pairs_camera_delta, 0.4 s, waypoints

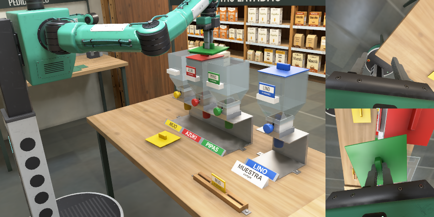R 194 -266 1319, 7 93 37, 65 -32 69, 13. L -408 -337 1931, 8 93 37, 86 12 -49, 60. Base. Camera 710, -8 -93 -36

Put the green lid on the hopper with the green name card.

R: position x=+72 y=+14 z=-1 rotation rx=+1.1 ry=+14.8 rz=+5.9 grip=-13 | L: position x=+0 y=+0 z=+0 rotation rx=+0.0 ry=+0.0 rz=-0.1 | base forward=+0 left=+0 turn_left=+0.0
